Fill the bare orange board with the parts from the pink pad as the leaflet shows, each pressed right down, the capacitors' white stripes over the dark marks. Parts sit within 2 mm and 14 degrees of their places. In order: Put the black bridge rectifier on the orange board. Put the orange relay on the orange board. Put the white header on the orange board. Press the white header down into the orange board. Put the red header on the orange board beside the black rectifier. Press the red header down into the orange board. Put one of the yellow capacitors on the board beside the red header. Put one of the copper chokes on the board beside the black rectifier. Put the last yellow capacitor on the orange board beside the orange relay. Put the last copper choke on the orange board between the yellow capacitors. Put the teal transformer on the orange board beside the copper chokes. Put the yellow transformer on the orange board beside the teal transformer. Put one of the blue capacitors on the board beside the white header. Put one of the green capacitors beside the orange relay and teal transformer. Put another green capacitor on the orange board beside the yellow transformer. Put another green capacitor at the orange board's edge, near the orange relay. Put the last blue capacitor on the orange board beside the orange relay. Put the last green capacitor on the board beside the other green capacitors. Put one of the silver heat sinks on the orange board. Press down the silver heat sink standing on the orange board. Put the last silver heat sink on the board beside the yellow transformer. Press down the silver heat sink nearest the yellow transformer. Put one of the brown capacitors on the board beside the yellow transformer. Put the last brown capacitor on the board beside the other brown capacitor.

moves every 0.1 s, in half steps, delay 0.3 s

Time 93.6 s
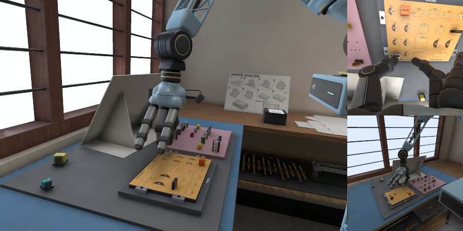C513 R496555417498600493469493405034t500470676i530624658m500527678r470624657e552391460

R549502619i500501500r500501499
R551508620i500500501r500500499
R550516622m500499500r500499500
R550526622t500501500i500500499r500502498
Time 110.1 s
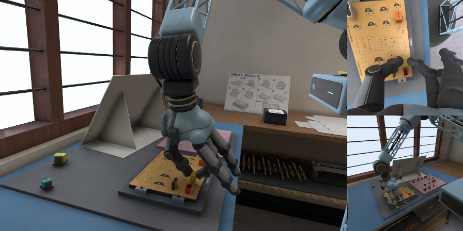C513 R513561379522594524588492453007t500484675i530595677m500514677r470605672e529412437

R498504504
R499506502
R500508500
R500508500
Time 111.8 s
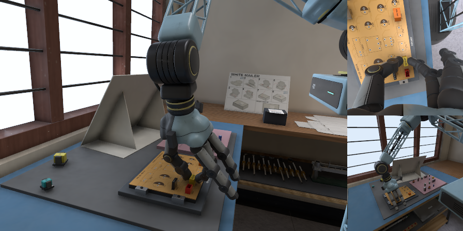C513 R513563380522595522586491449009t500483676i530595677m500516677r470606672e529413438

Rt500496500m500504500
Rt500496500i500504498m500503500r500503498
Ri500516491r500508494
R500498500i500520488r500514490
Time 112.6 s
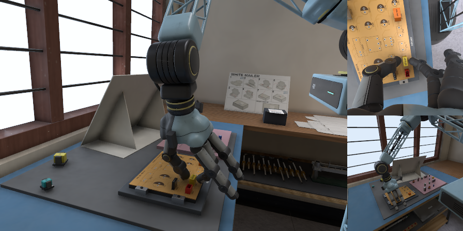C513 R513563380522595522586491449019t500478676i530608670m500520677r470609670e529413438

R528460571494500504500
R538470595489500504500r500505496
R547484614489500504500r500505496
R549494619489498504500r500505496e573458597
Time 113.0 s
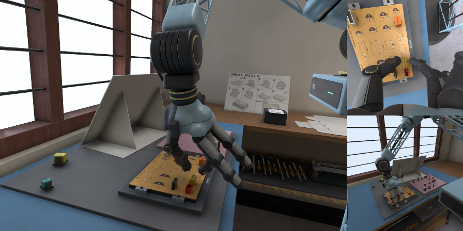C513 R514557383522595521586492450019t500477676i530623658m500520678r470616665e533408442

R549500619489498504500r500505496
R548500616489498504500
R546500616489500506500e581456564
R547500614489498506500r500502498e580442526
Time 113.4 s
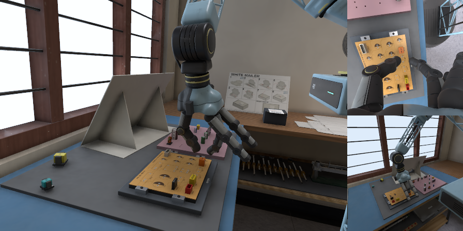C513 R523553404518597515587492451019t500477676i530625657m500520678r470621660e547397459

R547502614489498504500e576448520
R547506614489498504500e568456514
R546514616489500504500e558470521
R545520613489500506500e554488541
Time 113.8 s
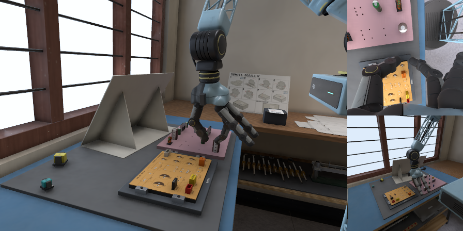C513 R532553427514599506588491453019t500477676i530624657m500520678r470623659e563388472

R537522590491500505500e546506555
R527518564e532510547
R513510532499500502500e516506524
R504502511e506500507
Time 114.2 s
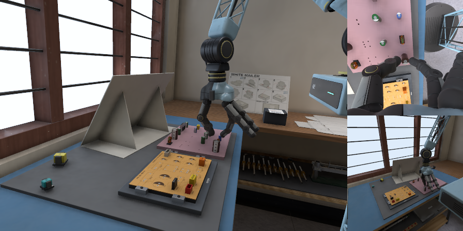C513 R541556450510599499588490454019t500477676i530624657m500520678r470623659e576382478

Re499498497
hold
hold
hold
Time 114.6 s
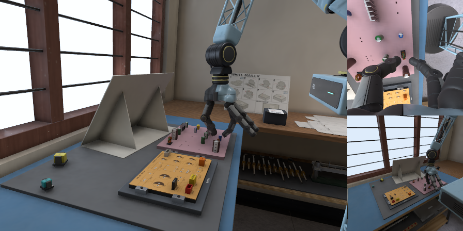C513 R545558459508600496589491454019t500477676i530624657m500520678r470623659e580384485

R497510501500498500500
R497520503
R497528501498498499500
R500528500
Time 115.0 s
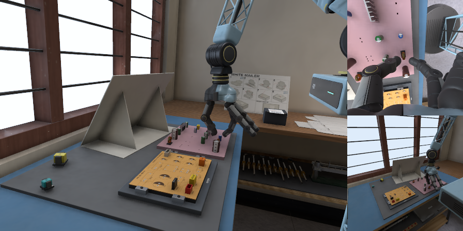C513 R545558459508600496588491454019t500477676i530624657m500520678r470623659e580384484

R500520500
R500512500t500502500m500498500r500502498
R500506500t500505500m500494500
hold
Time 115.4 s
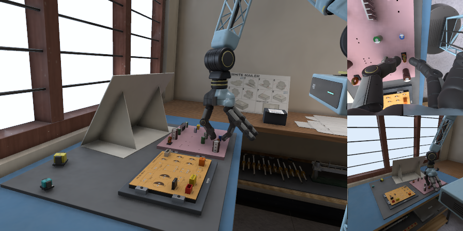C513 R544562459509599496589490456019t500477676i530624657m500520678r470623659e576387486

Rt500505500m500495500
Rt500502500m500497499r500502498
Rt500505499i500498502m500492497r500500499
Rt500508497i500494505m500487494r500496503
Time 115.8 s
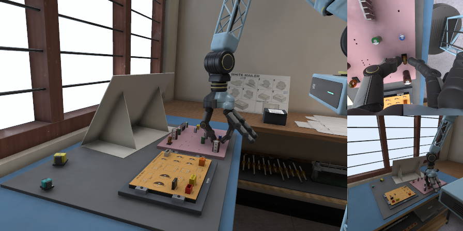C513 R544565459509600496589490456013t500480676i530624657m500517678r470622659e574389486

Rt500509496i500492506m500486494r500493505
R500498500i500492506m500488495r500494505
R500494500t500508497i500492506r500496503
R500490500i500492505m500487495r500498501
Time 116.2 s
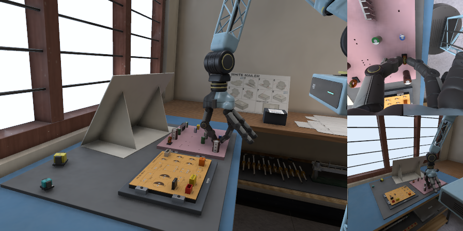C513 R544565459509600496589490455006t500483676i530623659m500512678r470618663e574389486

R500480500t500508497i500492505
R499468497i500492505
R493448486i500492505r500502498
R486434468i500492505
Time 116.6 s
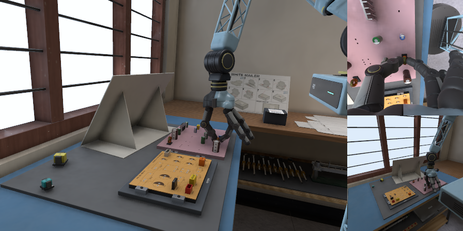C513 R544564459509600496589490455005t500484675i530612667m500512677r470608670e575388486

R469440436500498500500i500492504m500488495
R455458413
R443480395500496500500t500507497i500496502
R443494390i500497501
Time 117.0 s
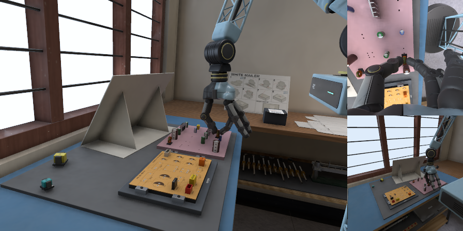C513 R543554456509600496589491455005t500484675i530602673m500512677r470602674e582382483

R442500388498496499500m500489496
R441500390
R441504390500496500500
R442510388
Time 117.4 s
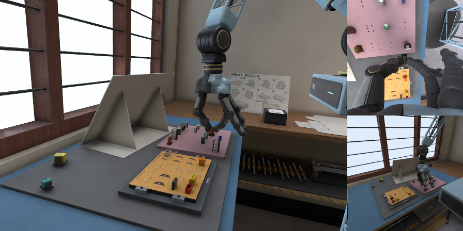C513 R533549437509600497590491457005t500484675i530596676m500512677r470602674e575380473

R442522388499496502500
R443530390
R446536394499496502500
R449534402
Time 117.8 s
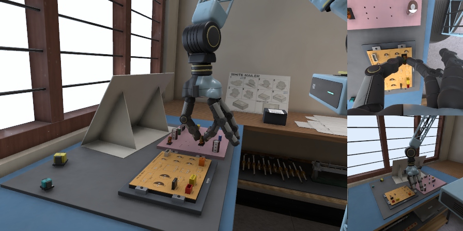C513 R521550414509600497591490459005t500484675i530595676m500512678r470602674e560385462

R461526424
R473516451
R488506477m500490496
hold
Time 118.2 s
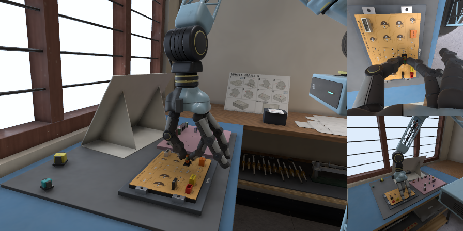C513 R510556392509600497592490461005t500484675i530595676m500512678r470602674e545394450

hold
hold
R500500500498498499500
hold
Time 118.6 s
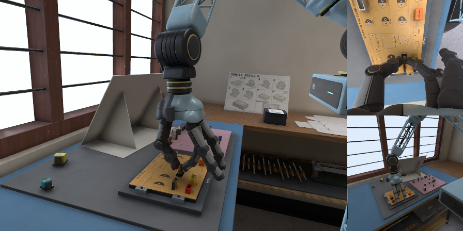C513 R506559386509600497592491461005t500484675i530595676m500512678r470602674e541398445

R499502502500500500500
R499504502
R500504500
hold
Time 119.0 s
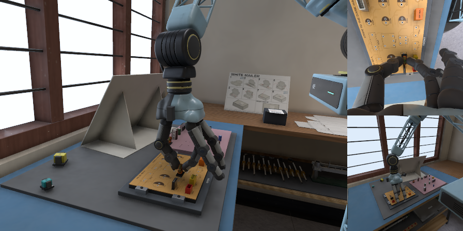C513 R506559386509600496592490462005t500484675i530595676m500512678r470602674e541398446

R500500500
hold
hold
R500502500500498500500
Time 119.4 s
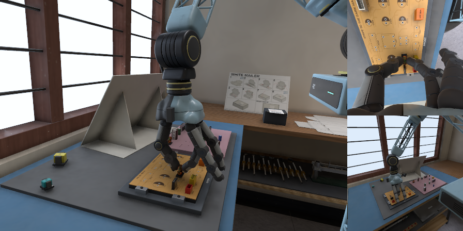C513 R506559386509600497592491462005t500484675i530595676m500512678r470602674e540398445

R501504498
R499504497500498500500
R499504497
R501506498
R500508500
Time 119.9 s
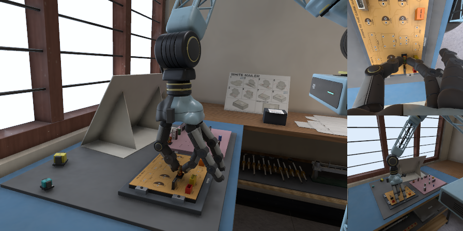C513 R506560385509600497592490462005t500484675i530595676m500512678r470602674e540399445

R500506500
hold
hold
R500494500
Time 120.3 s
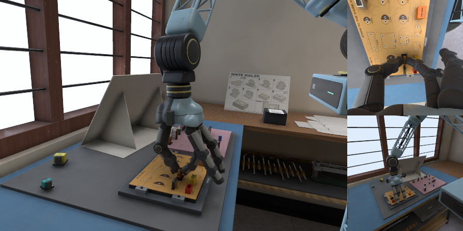C513 R506561385509600497592490463005t500484675i530595676m500512678r470602674e539400445

R500492500
hold
R502498501
hold
hold
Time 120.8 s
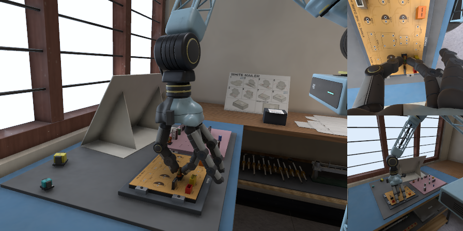C513 R506561385509600497592491463005t500484675i530595676m500512678r470602674e540399445

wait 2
R498502499
R498504499
R500506500
R500506500
R501504498
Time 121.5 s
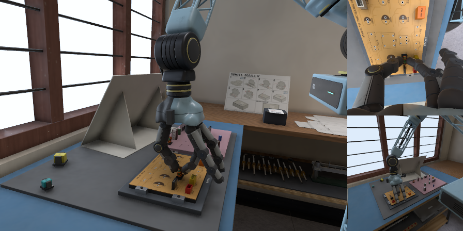C513 R506561385509600497592491463005t500484675i530595676m500512678r470602674e540399445

hold
R500500500
hold
hold
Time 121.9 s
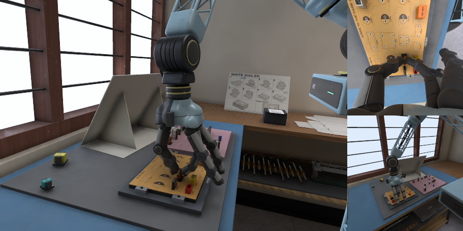C513 R506562385509600497592490463005t500484675i530595676m500512678r470602674e539400445

R500504500
R500508500
hold
R501502498t500505498m500492497r500505497
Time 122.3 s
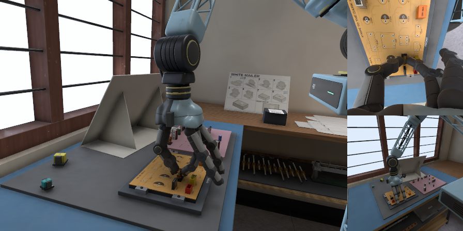C513 R506562385509600497592491463005t500484675i530595676m500512678r470602674e539400445

Rt500501500m500497499r500502499
Rt500499500m500499500r500501500
Rt500499500m500501500r500499500
Rt500499500
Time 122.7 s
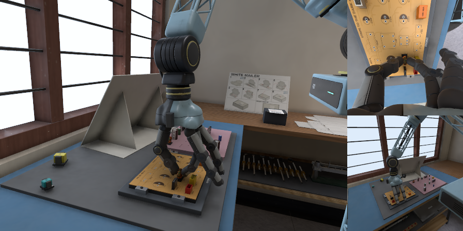C513 R506562385509600497592491463005t500484675i530595676m500513678r470602674e539400444

Rt500499500m500501500
Rt500496500i500505497m500504500r500505497
Rm500504500
Ri500508496r500506497
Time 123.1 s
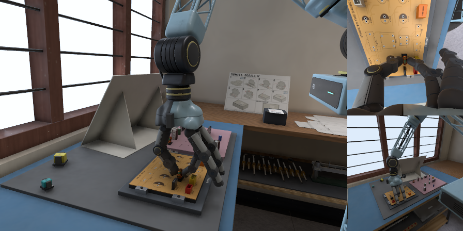C513 R506562385509600497592491463008t500483675i530595676m500514678r470601674e539400444

Rt500499500i500512493r500511493
R500498500i500513493r500512491
R500488500i500511494
R501476503500502500500i500509495r500506495
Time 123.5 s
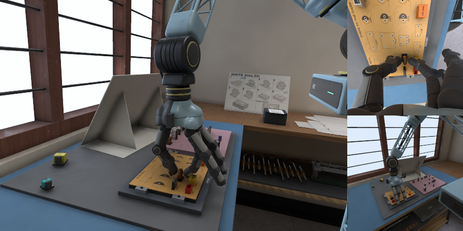C513 R506562385509600497592491463015t500479675i530601672m500518678r470608670e538400444

R508470517502512501500i500509493r500506495
R516472538502526501500t500498501i500508493m500503500r500506495
R531482570504550502500i500507494
R541492601506570501500m500502500r500503497
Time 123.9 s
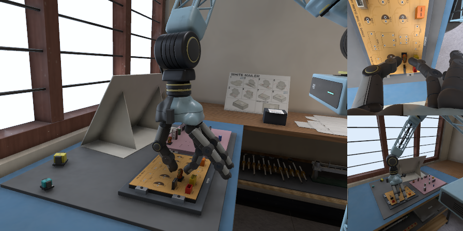C513 R506559385509600497592491462016t500479675i530616664m500518678r470618662e540399445

R550498617508584501500
R547498623508588501500t500499500
R546498626506590502500
R542500629506592502500
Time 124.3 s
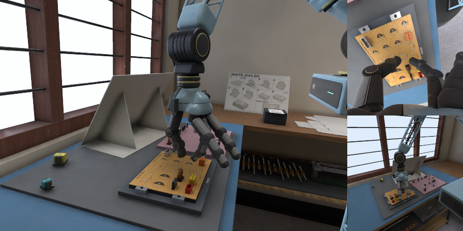C513 R512556401507600497571493430020t500478676i530624657m500521678r470624658e548390446

R539500630506592502500
R535500631506590502500
R532500632505588504500
R529498635503590503500
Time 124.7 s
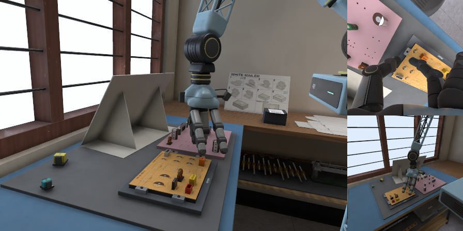C513 R520556423504600498522497402020t500477676i530624657m500521678r470624657e558381448

R526498631503590503500
R523500632503590503500
R519500632502590505500
R516500635500590504500
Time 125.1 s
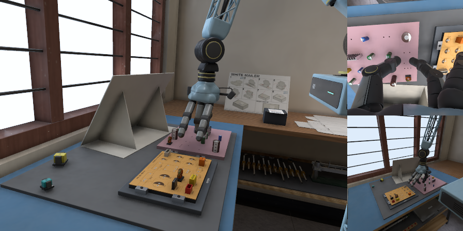C513 R527556453500600499451499413020t500477676i530624657m500521678r470624657e565378455

R513504636499590506500
R510510633498588506500
R506518627498586506500
R504522622498580506500
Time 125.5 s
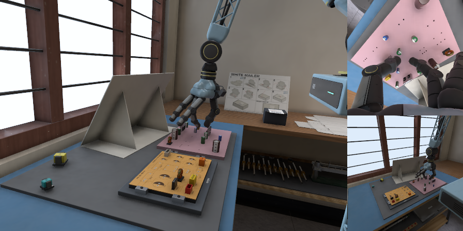C513 R531556481497600500408497460020t500477676i530624657m500521678r470624657e571378466

R502522592498562504500
R500514561500540504500
R499506528501518503500
R500500509502506501500
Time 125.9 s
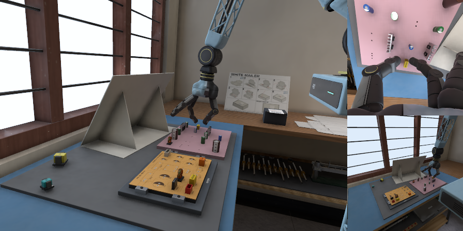C513 R532560506494600501402493519020t500477676i530624657m500521678r470624657e574383479

R501500498
hold
hold
hold
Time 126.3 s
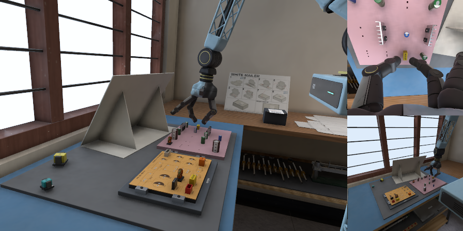C513 R532561512493600502405493531020t500477676i530624657m500521678r470624657e574386482

R496508498499498502500
R493516497
R494522498
R496522498
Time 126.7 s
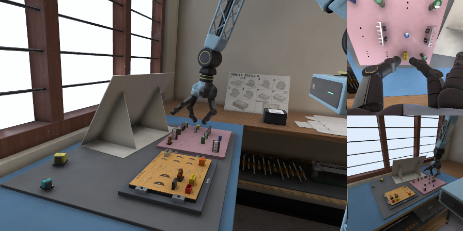C513 R532561512493600502405492531020t500477676i530624657m500521678r470624657e574386482

R501516498
R500512500t500502500m500498500
Rt500505500m500495500
Rt500505500
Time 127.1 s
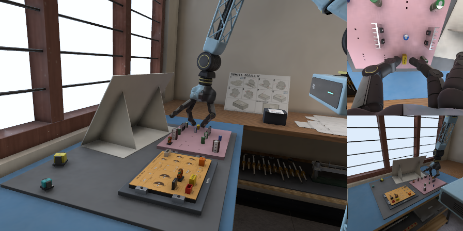C513 R531566511492600502405492530020t500477676i530624657m500521678r470624657e572389484

Rt500505500m500495500
Rt500503499m500496499r500500501
Rt500506498i500496504m500492497r500496503
Rt500509497i500493506m500487495r500493506
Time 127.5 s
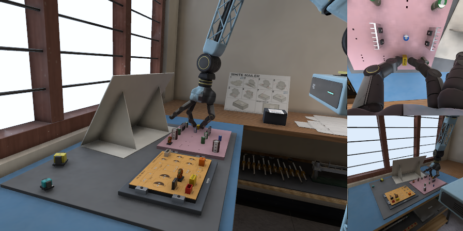C513 R531567511492600502405492530012t500481676i530624657m500517678r470624657e571390485

Rt500509496i500493506m500486494r500493506
Rt500509497i500492506r500492506
R500496500i500492506r500492506
R500488500i500492506r500492505
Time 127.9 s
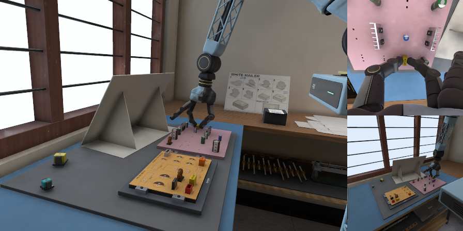C513 R531567511492600502405492530007t500483676i530620661m500514677r470620661e571390485

R501476498i500492505r500492505
R502460496i500493505r500492505
R499436482i500495503r500492505
R496416463i500496502r500492505
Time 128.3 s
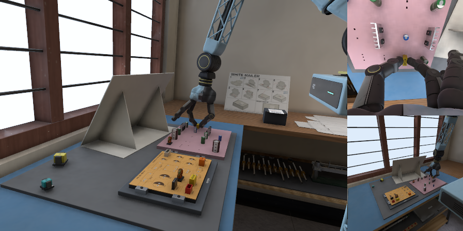C513 R531565511492600502405492530007t500484676i530611668m500514677r470610668e572389484

R492424427i500499500r500491504
R491446396i500498501
R486476376i500496502m500487495r500495502
R487492370
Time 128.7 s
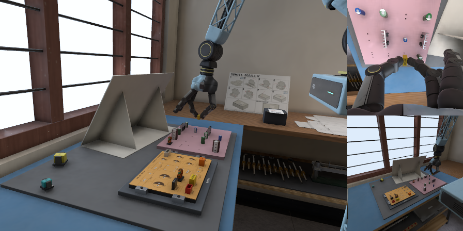C513 R530552506491600502405491530007t500484676i530603673m500514677r470601674e577380477

R488500371
R489500375500500500500i500497501
R487500379
R487500383i500497501
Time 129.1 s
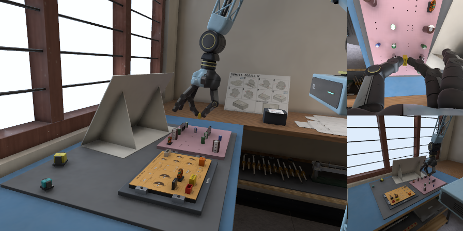C513 R528547481492600502405491530007t500484676i530600674m500514677r470595676e576372460

R488500382i500497501e487494435
R489500375498500499500e490494441
R488500371e490496441
R487500368e490498437
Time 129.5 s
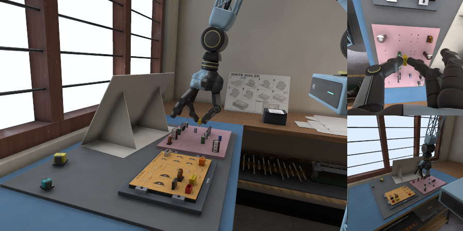C513 R526547457492600503405491531007t500484676i530597675m500514677r470595676e571370443

R487504368e488504438
R489512369e481510439
R488524373e467520440
R489538375e456530435
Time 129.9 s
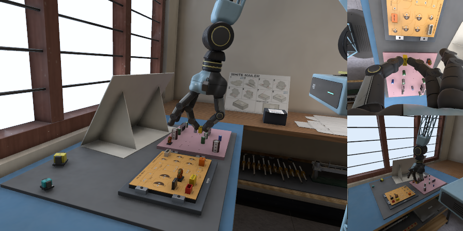C513 R523547431492600502405492531007t500484676i530595676m500514677r470595676e569369430

R490546398e452536435
R494550428e455538437
R497540462e466532453
R497528486e477522473
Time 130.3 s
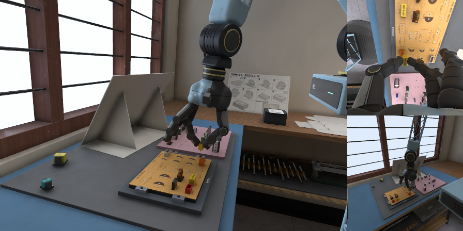C513 R521553405492600503405492530007t500484676i530595676m500514677r470595676e563373416

R499514497e490510489
Re497504497
hold
hold
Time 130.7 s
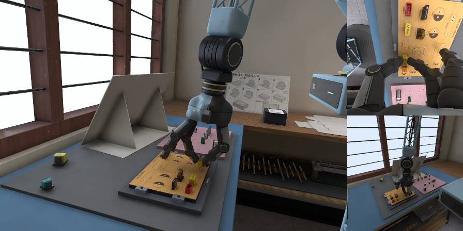C513 R520560398492600502405492530007t500484676i530595676m500514677r470595676e556379406

hold
R498502504t500508497m500488496
R496504505
R496504505
Rt500507497m500489496
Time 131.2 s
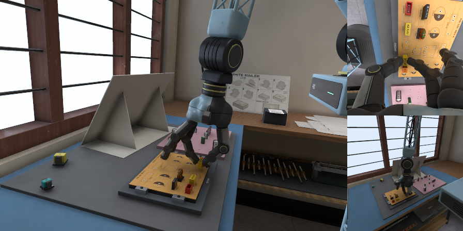C513 R520560398492600502405492531007t500484676i530595676m500514677r470595676e556380405

R502502501m500490496
Rt500506497
Rt500506498m500491497
hold
